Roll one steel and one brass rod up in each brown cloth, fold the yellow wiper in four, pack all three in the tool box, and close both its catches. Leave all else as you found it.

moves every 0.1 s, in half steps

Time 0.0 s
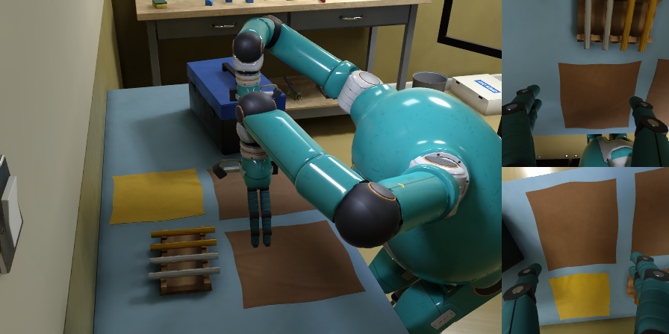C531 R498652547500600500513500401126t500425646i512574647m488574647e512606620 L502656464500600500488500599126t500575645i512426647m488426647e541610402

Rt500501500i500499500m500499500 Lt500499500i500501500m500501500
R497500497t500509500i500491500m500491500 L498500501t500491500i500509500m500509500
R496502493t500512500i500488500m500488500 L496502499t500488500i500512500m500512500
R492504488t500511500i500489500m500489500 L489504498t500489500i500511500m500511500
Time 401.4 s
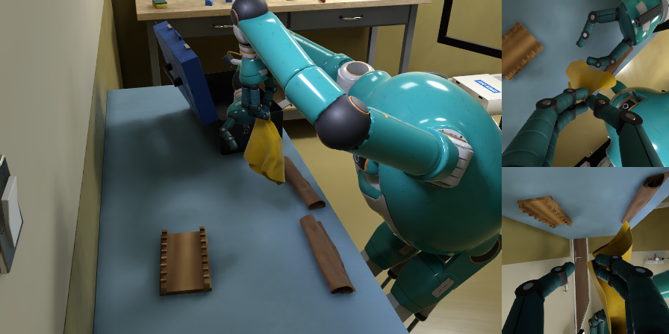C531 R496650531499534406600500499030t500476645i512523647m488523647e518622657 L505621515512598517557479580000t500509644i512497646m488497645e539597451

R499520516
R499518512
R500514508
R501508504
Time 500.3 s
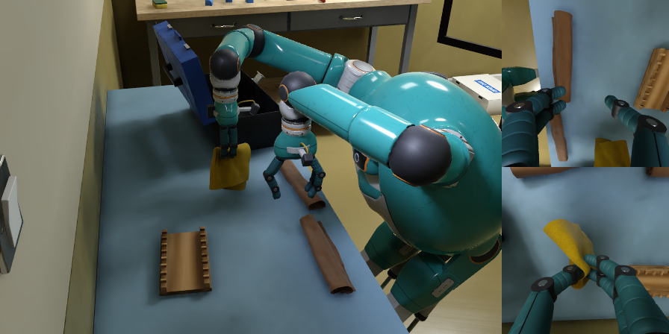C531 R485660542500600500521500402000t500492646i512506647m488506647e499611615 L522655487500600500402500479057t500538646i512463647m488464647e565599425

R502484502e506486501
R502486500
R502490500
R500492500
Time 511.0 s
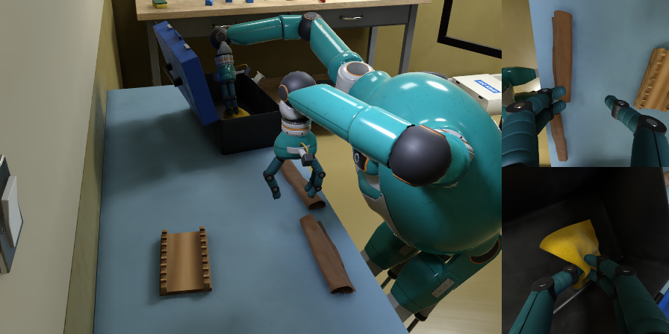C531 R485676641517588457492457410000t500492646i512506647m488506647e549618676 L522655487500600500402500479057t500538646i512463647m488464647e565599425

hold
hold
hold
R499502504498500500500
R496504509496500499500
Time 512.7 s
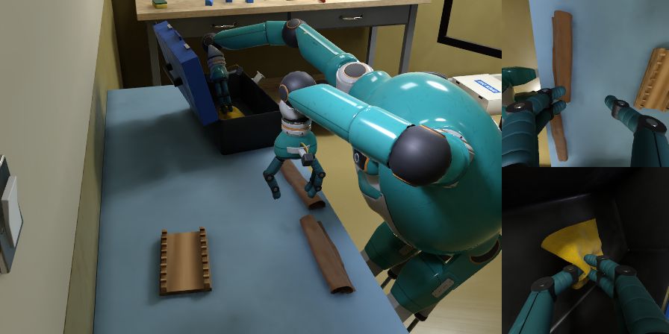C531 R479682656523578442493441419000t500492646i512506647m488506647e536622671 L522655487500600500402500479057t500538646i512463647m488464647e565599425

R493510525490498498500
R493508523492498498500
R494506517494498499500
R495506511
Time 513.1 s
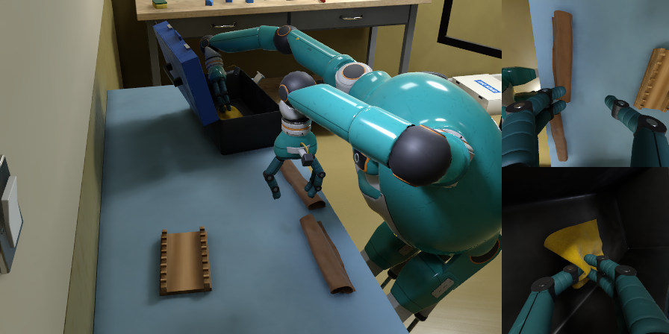C531 R477683662525573436493436424000t500492646i512506647m488506647e529627668 L522655487500600500402500479057t500538646i512463647m488464647e565599425

R496504509498500500500
R498502508498500500500
hold
hold
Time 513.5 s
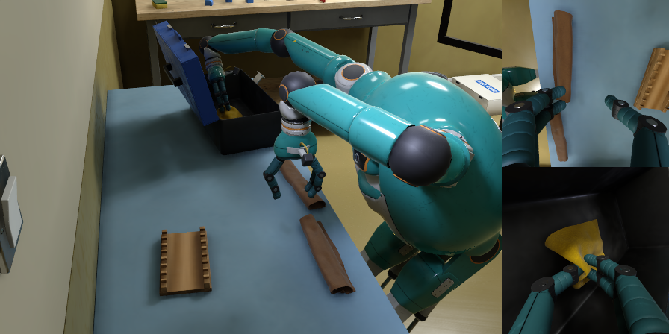C531 R477684663525572436493435424000t500492646i512506647m488506647e527629667 L522655487500600500402500479057t500538646i512463647m488464647e565599425

R500500500
hold
Rt500522488i500482491
R497502503t500514492i500489494m500490494
R496504507t500499497i500502498m500503498
R496504507t500489499i500512499m500512499
R498502508t500487500i500513500m500514500
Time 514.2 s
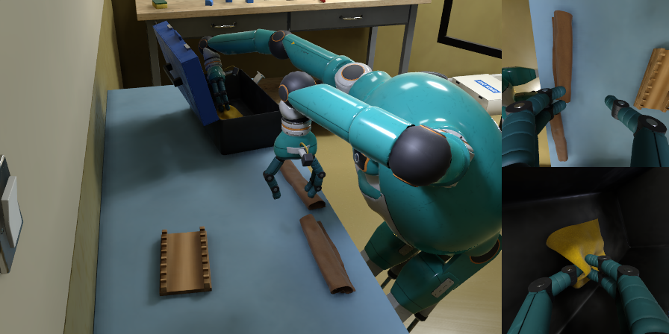C531 R476684664525572436493435424000t500491644i512507646m488507646e525630666 L522655487500600500402500479057t500538646i512463647m488464647e565599425

R498500508t500488501i500512501m500512501
R496500507t500495501i500505501m500505501
R497500505
R497500505502500500500
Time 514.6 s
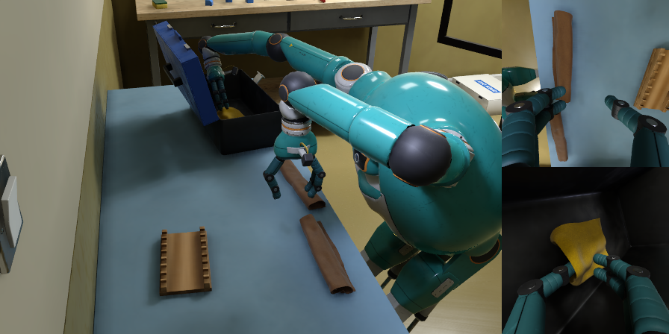C531 R475685666525572436493435424023t500479645i512519647m488519647e523632665 L522655487500600500402500479057t500538646i512463647m488464647e565599425

R499498504
hold
hold
hold
hold
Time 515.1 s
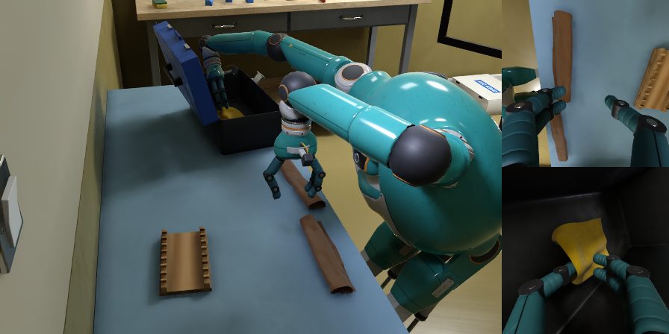C531 R475684667525573436494436424023t500480646i512519647m488519647e523631665 L522655487500600500402500479057t500538646i512463647m488464647e565599425

R499494506505500503500
R497488514509498504500
R494478517517496508500
R492472517522496511500
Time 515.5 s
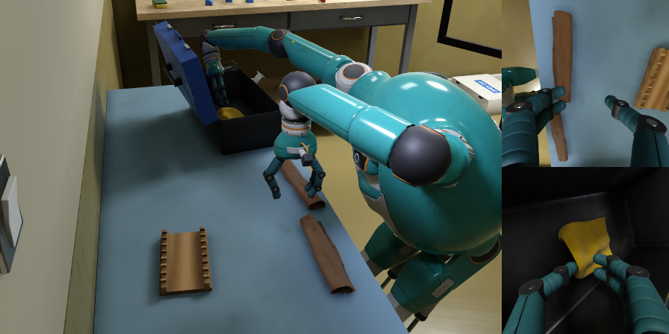C531 R474681669523580444498443418023t500480646i512519647m488519647e525629665 L522655487500600500402500479057t500538646i512463647m488464647e565599425

R500464508525494516500
R505460495525490518500
R509458488527488518500
R510458484527486516500
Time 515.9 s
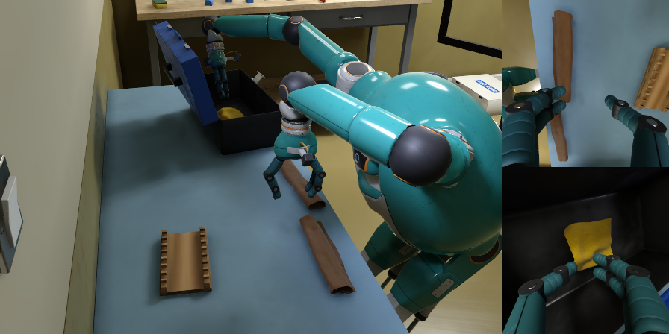C531 R475673669515591462511460409023t500480646i512519647m488519647e537620671 L522655487500600500402500479057t500538646i512463647m488464647e565599425

R513464476525486516500
R518470465525484516500
R523474458524484513500
R523478458524484513500
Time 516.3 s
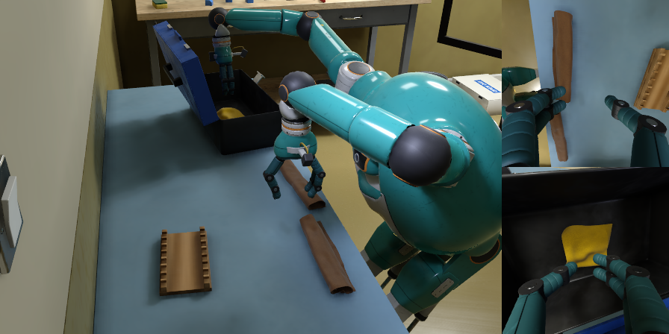C531 R480667662508598482525480405023t500480646i512519647m488519647e548617675 L522655487500600500402500479057t500538646i512463647m488464647e565599425

R520482463520486511500
R517486471515488507500e517508508
R511490480509492506500e509506504
R505492485505494503500
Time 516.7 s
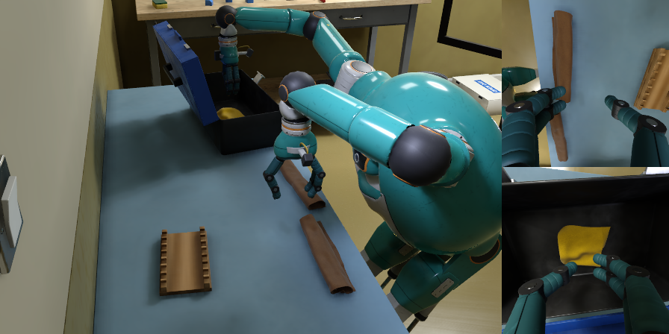C531 R482664657502600493533492406023t500480646i512519647m488519647e553618677 L522655487500600500402500479057t500538646i512463647m488464647e565599425

hold
hold
R500500500500500500500
hold
R500500498
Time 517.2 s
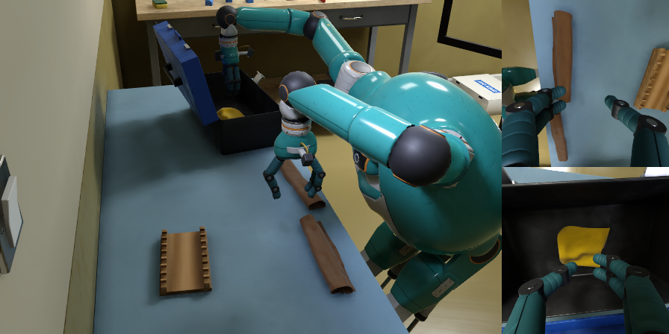C531 R483664656502600494534493406023t500480646i512519647m488519647e553617677 L522655487500600500402500479057t500538646i512463647m488464647e565599425

R503500488502500500500
R507498477505498503500
R511494459511498505500
R512490443515498505500
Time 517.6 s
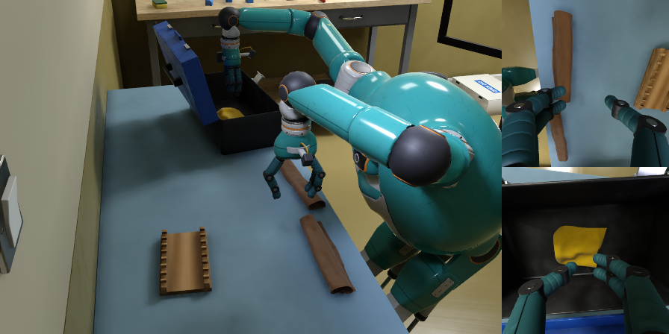C531 R484663651501600498534498406023t500480646i512519647m488519647e553617677 L522655487500600500402500479057t500538646i512463647m488464647e565599425

R515490432517498506500
R516488428517498508500
R517488424519496508500
R517490422521496507500
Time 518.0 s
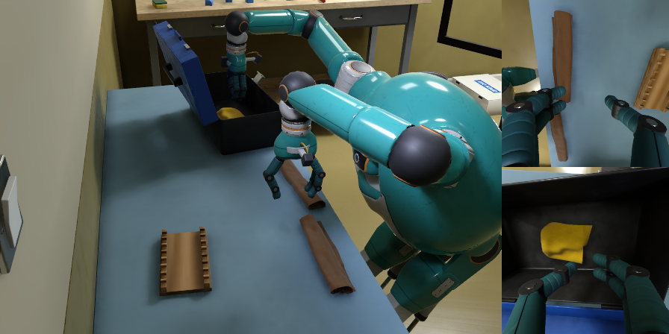C531 R487661636495599512536513408023t500480646i512519647m488519647e548616675 L522655487500600500402500479057t500538646i512463647m488464647e565599425

R517492422523498507500
R517494424525500509500
R517494424527500510500e428480456
R516494428525500509500e428476447
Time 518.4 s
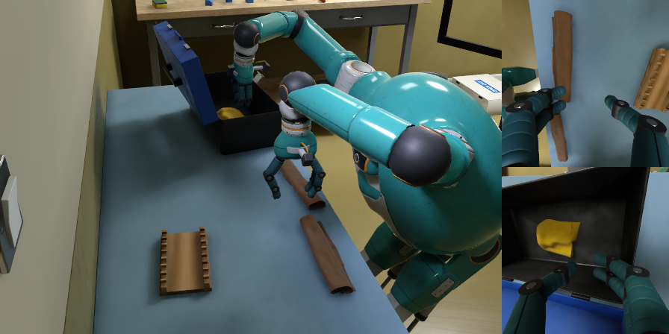C531 R491659621488595530535532412023t500480646i512519647m488519647e534613668 L522655487500600500402500479057t500538646i512463647m488464647e565599425

R513494439521500509500
R510498453517500506500
R507498467511500505500
R505500477507500504500
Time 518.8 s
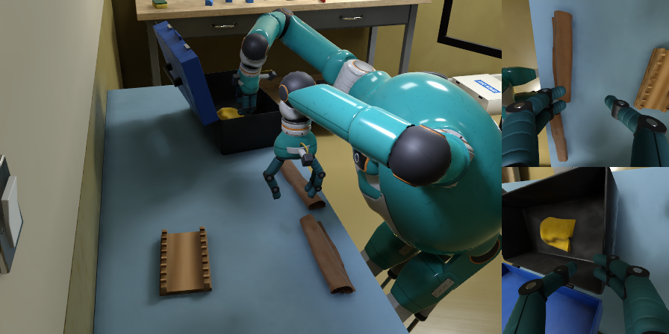C531 R493658610483589542533546417023t500480646i512519647m488519647e523610658 L522655487500600500402500479057t500538646i512463647m488464647e565599425

R503500488
hold
hold
R500500502498502500500t500496500i500504500m500504500
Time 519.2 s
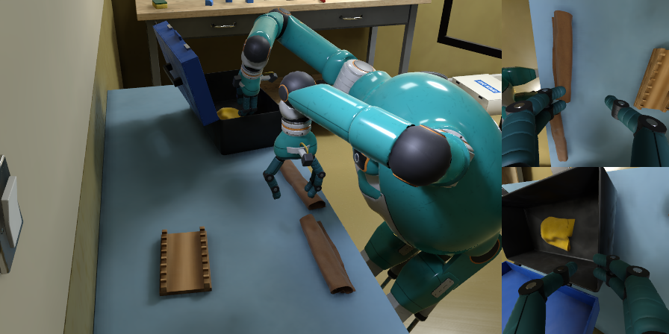C531 R494658609482588544533547418023t500480646i512519647m488519647e521610656 L522655487500600500402500479057t500538646i512463647m488464647e565599425

R500500502498506500500t500494500i500506500m500506500
R499500504498508502500t500495500
R499500506498508502500
R499500506495510503500
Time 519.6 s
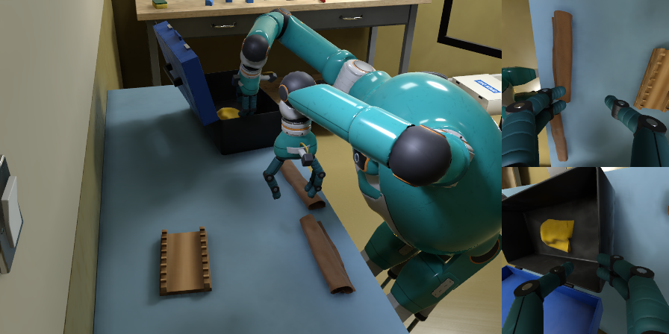C531 R493658610483589543528546416033t500474646i512525647m488525647e522610657 L522655487500600500402500479057t500538646i512463647m488464647e565599425

R500502508495512503500
R500500510495514503500
R498500510493516503500
R498500510493520505500
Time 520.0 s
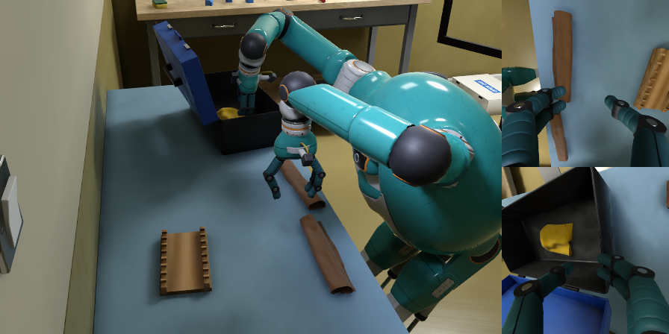C531 R493658611486590541518543411034t500474646i512525647m488525647e523610659 L522655487500600500402500479057t500538646i512463647m488464647e565599425

R497500512492522507500
R497500514490522506500
R497500514490524506500
R499500516490528506500
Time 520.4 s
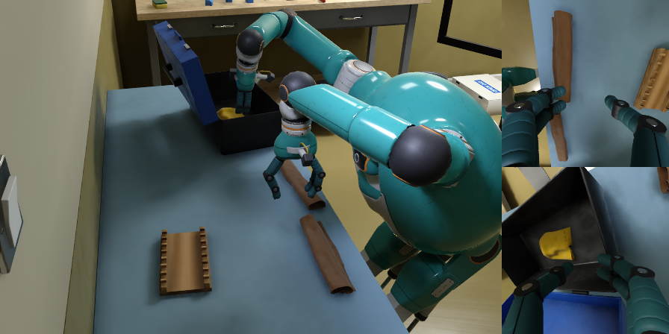C531 R493659614488592537501537407034t500474646i512525647m488525647e526611661 L522655487500600500402500479057t500538646i512463647m488464647e565599425

R499500516490530508500
R498502518488530508500
R498502520488532508500
R497500522486534507500
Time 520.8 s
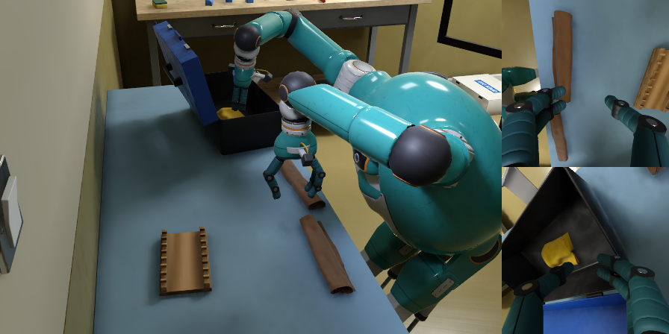C531 R492659618491595531477529407034t500474646i512525647m488525647e531612665 L522655487500600500402500479057t500538646i512463647m488464647e565599425

R496500520486534509500
R496500520488534510500
R498500520488534508500
R497500522486536507500
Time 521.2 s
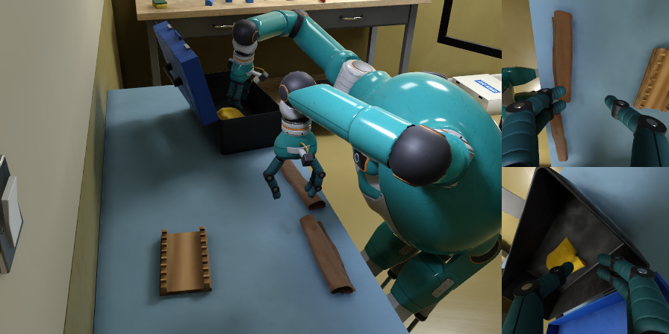C531 R492659622493597524453518414034t500474646i512525647m488525647e537614669 L522655487500600500402500479057t500538646i512463647m488464647e565599425

R497502522486536507500
R497502522489536504500
R496504520491536502500
R494504519492536500500
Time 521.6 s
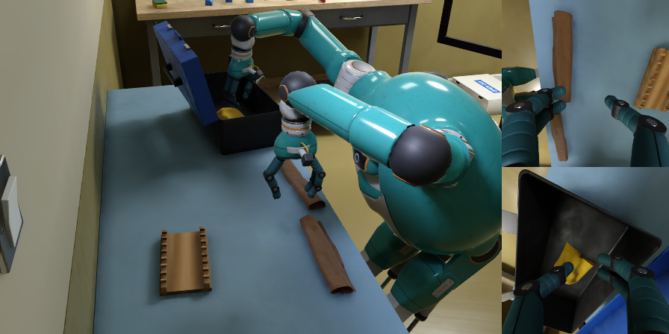C531 R491659626495598517431509428034t500474646i512525647m488525647e541615672 L522655487500600500402500479057t500538646i512463647m488464647e565599425

R495504521492538498500
R495504521493538496500
R496504520493536496500
R495506521492536498500
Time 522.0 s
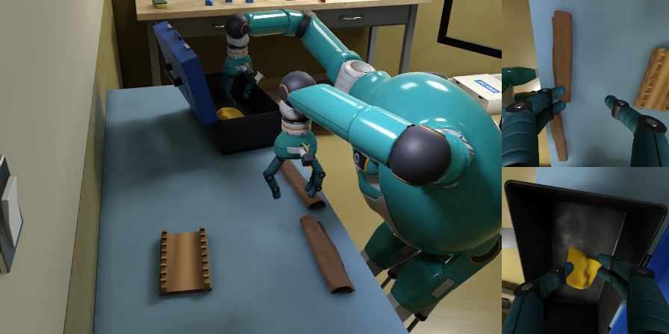C531 R490660630501599512414507450034t500474646i512525647m488525647e543615673 L522655487500600500402500479057t500538646i512463647m488464647e565599425

R495506521492538498500
R495504521492538498500
R496504520492536498500
R496504520492536498500
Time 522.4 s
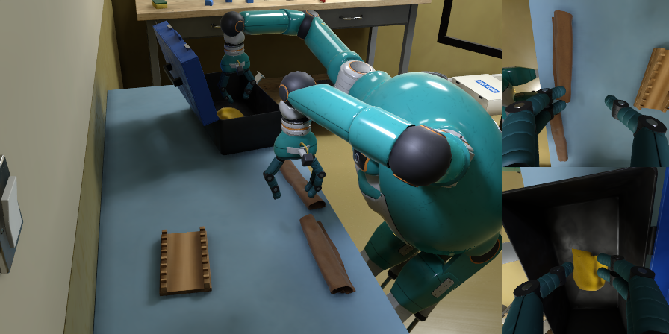C531 R489661634505600505403506475034t500474646i512525647m488525647e546616674 L522655487500600500402500479057t500538646i512463647m488464647e565599425

R495504521492538498500
R495504521492538498500
R495506521492536498500
R495504521492536498500
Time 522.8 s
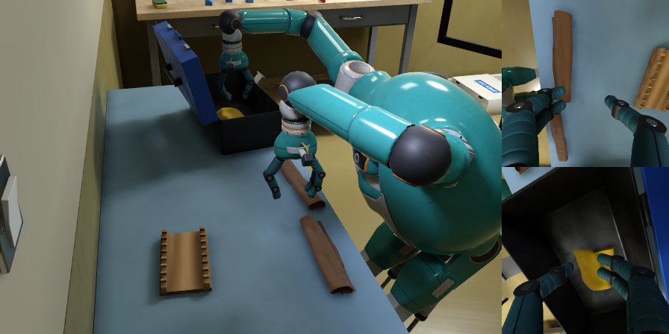C531 R488662639507600498400507502034t500474646i512525647m488525647e549616675 L522655487500600500402500479057t500538646i512463647m488464647e565599425

R497504522492538498500
R498504520492538498500e511508506
R495506521492536498500
R495504521492536498500
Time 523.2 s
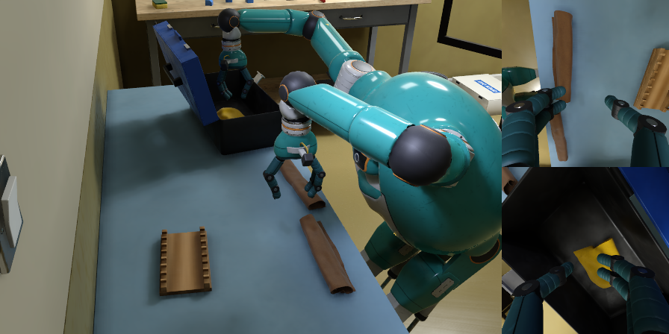C531 R487663643507599489405509529034t500474646i512525647m488525647e552617677 L522655487500600500402500479057t500538646i512463647m488464647e565598425

R497506522493538496500
R495506523493536494500
R492510527491536494500
R491514531490534490500
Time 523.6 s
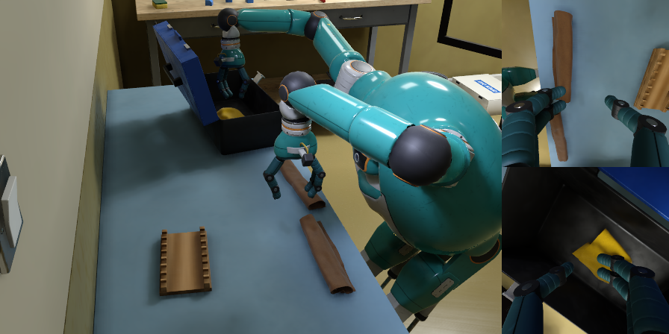C531 R486665648507598482417515553034t500474646i512525647m488525647e554618677 L522655487500600500402500479057t500538646i512463647m488464647e565599425

R491516533488532487500
R489516532488532487500
R490516535488532487500
R491516533488530487500
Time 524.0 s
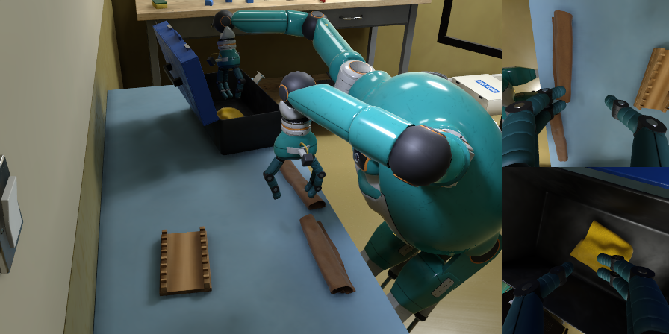C531 R484668655511595471434529570034t500474646i512525647m488525647e552618677 L522655487500600500402500479057t500538646i512463647m488464647e565599425

R491516531490528488500
R492514529490526488500
R492512527490524490500
R493512525492524490500
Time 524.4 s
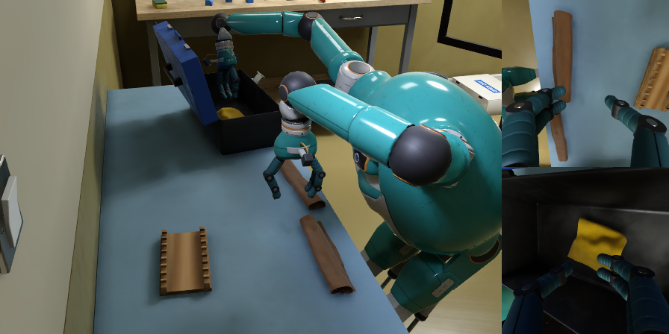C531 R482671661512591461452540578034t500474646i512525647m488525647e549618676 L522655487500600500402500479057t500538646i512463647m488464647e565599425

R495512523492522490500
R495512523492522490500
R493512521493520492500
R494510519493518492500
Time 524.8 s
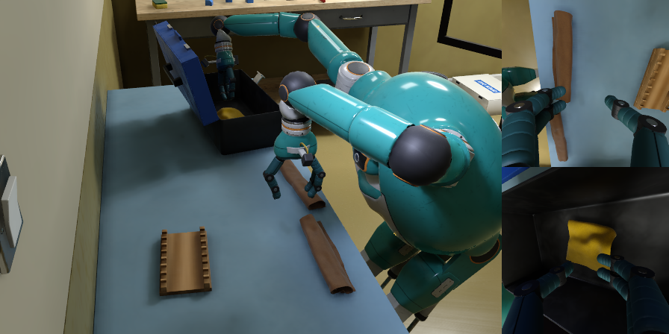C531 R481673666512588454468547582034t500474646i512525647m488525647e546618675 L522655487500600500402500479057t500538646i512463647m488464647e565599425

R496508518493516492500
R496510518495516493500
R495512515495514495500
R495518511493508496500
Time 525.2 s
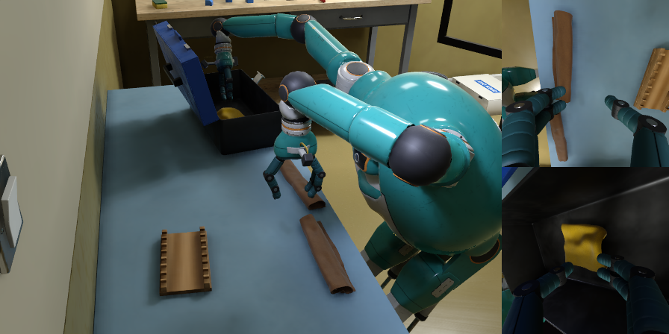C531 R480675669511586449479552583034t500474646i512525647m488525647e543619674 L522655487500600500402500479057t500538646i512463647m488464647e565599425

R498522508493504496500
R499524506493502496500
R499524506494502499500
R497522503494500501500
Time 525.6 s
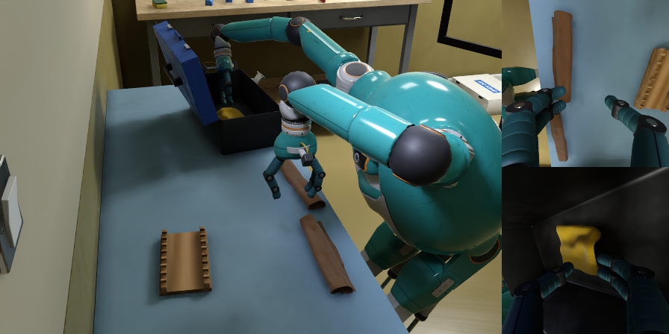C531 R479680671511582444484557580034t500474646i512525647m488525647e540621673 L522655487500600500402500479057t500538646i512463647m488464647e565599425

R500518502
R500514502496500499500
R500510502
hold
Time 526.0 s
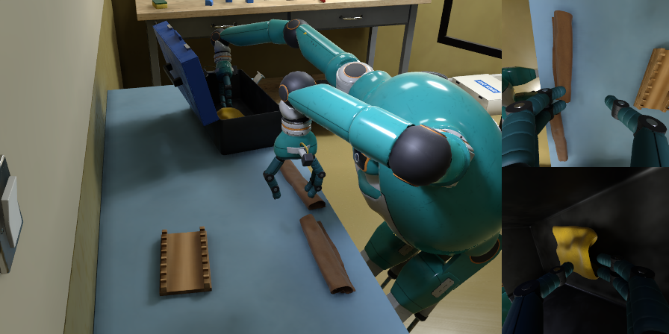C531 R479683671512580441484560578034t500474646i512525647m488525647e537622672 L522655487500600500402500479057t500538646i512463647m488464647e565599425

hold
hold
R498502498498500500500
R498504498
R497508495496500499500
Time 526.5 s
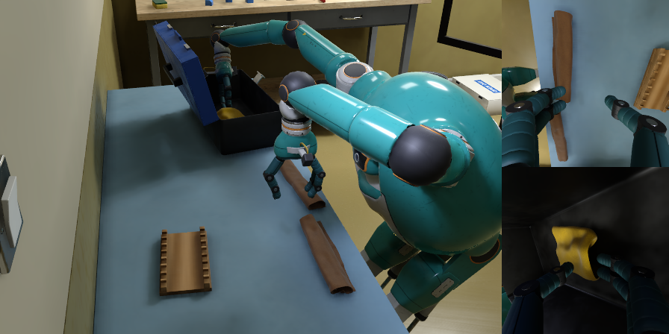C531 R479684671512579441484561578034t500474646i512525647m488525647e537623672 L522655487500600500402500479057t500538646i512463647m488464647e565599425

R495508495494500499500
R493510492492500498500
R496512491492500498500
R498510489494500499500
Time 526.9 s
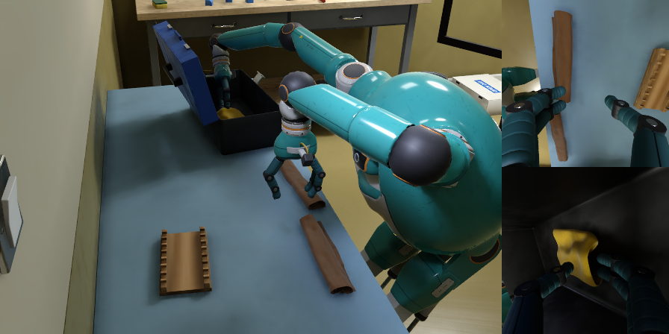C531 R478686669513577437484564575034t500474646i512525647m488525647e534625671 L522655487500600500402500479057t500538646i512463647m488464647e565599425

R499506485496500499500
R501504484496500499500
R503504484496500499500
R503504486
